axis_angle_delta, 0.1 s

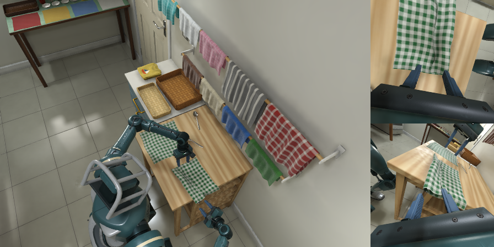R 439 -118 38, -4 90 -42, 74 31 60, 45. L 451 162 89, -8 -23 -97, -100 0 8, 54. Base. Camera 72 -460 1510, 30 50 -81, 88 -48 3

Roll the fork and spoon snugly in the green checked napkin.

right position: -0.6 -0.6 -0.8; rotation: 0.65 -0.65 0.40 7.6; gripper: 4.8
left position: -0.2 0.3 0.0; rotation: -0.20 -0.98 0.00 2.2; gripper: 5.7
base: 0.0 0.0 0.0
